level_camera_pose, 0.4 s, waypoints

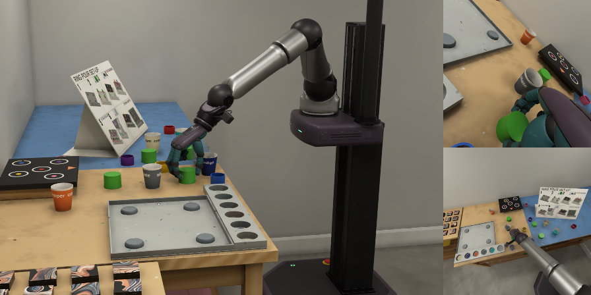R -96 531 1732, 0 100 -1, -90 -1 -44, 44, tips 15 16 124, 24 74 125, 7 75 125, -10 40 66, -22 39 59. Base. Camera 1399, 0 25 97, 100 -1 0
R476633683500600499410499456044t500500500i500500500m500500500r500500500l500500500 B500500500

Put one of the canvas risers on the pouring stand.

R476624681501600500410501456027t501515498i499492499m500493498r500500495l501501496
